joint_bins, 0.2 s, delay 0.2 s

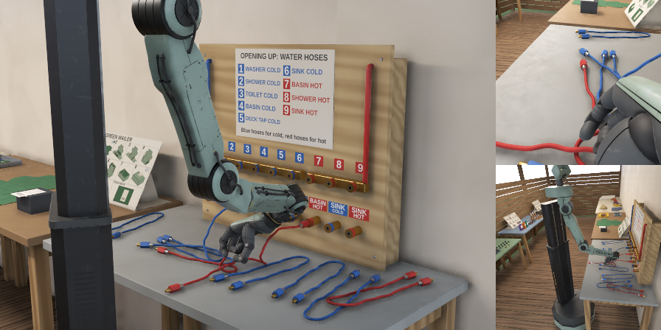R joints -34 13 63 43 -95 -68, 287 327 48, -48 -18 -86, -34 94 -1, 19, tips 22 30 128, 23 83 131, 7 52 90, -13 48 80. Torso joints 822. Base. Camera -115 -1353 683, 26 95 -20, 96 -26 -1

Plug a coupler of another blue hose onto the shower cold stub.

131 121 131 132 130 120 43 128 128 128 128 128 128 128 128 128 128 128 128 128 128 128 128
